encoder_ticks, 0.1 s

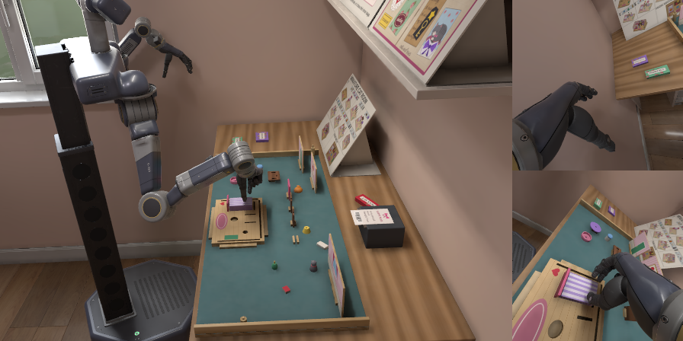R joints 91 34 -58 101 71 -104 -64, 360 -352 870, 0 2 -100, 56 83 2, 31, tips 15 23 125, 24 68 126, 7 68 126, -10 40 66, -22 39 60. L joints 91 76 -48 119 83 -98 19, 367 367 1091, 0 0 -100, -100 0 0, 96, tips 15 12 123, 21 -106 124, 4 -106 125, -13 -107 122, -28 -104 102. Torso joints 560. Base. Camera -133 -1566 1697, 35 80 -49, 90 -42 -4
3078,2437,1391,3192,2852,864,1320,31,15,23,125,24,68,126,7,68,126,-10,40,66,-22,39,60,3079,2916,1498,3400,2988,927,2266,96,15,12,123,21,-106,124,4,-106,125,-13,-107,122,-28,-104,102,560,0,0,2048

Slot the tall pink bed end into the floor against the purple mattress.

3056,2424,1403,3217,2789,934,1452,20,15,28,124,24,64,125,7,64,125,-10,40,65,-21,39,60,3079,2917,1499,3400,2989,927,2266,96,15,12,123,21,-106,124,4,-106,125,-13,-107,122,-28,-104,102,560,0,0,2048
